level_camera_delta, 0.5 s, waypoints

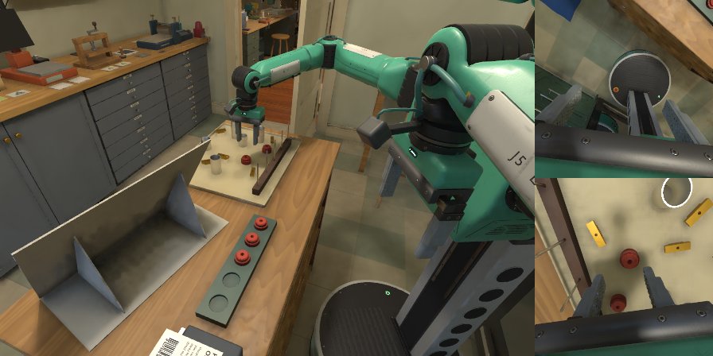R -54 503 890, 0 100 -1, -94 1 35, 52. L 204 284 295, 0 100 0, -7 0 100, 110. Base. Camera 614, 2 60 80, 100 -3 0

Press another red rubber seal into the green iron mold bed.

R492549516500500501500 L500500500 B500500500
